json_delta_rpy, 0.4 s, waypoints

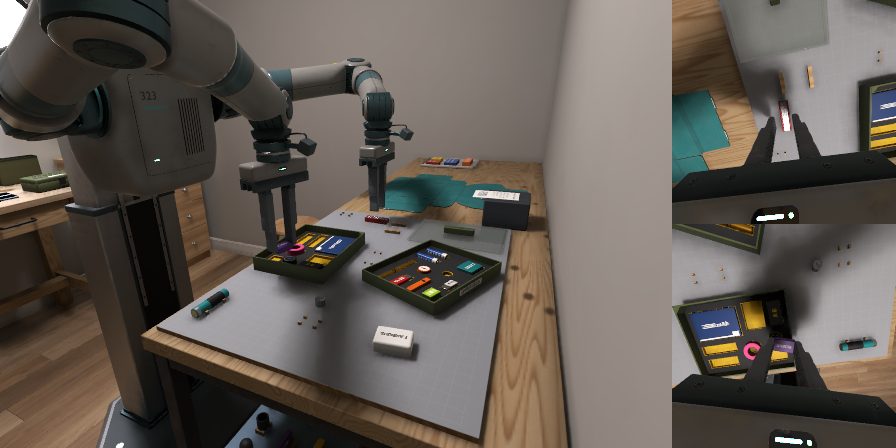R 418 -36 897, 1 -1 -100, -29 -96 0, 37. L 490 323 879, 0 -1 -100, -6 -100 1, 31. Base. Camera 838 -605 1180, -43 84 -34, 89 45 -4

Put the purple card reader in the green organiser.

{"right": {"position": {"x": -37.9, "y": 18.0, "z": -10.7}, "rotation": {"roll": 0.2, "pitch": 0.5, "yaw": 16.6}, "grip": 0.21}, "left": {"position": {"x": 0.1, "y": -0.1, "z": -0.1}}, "base": {"forward": 0.1, "left": 0.0, "turn_left": 0.0}}
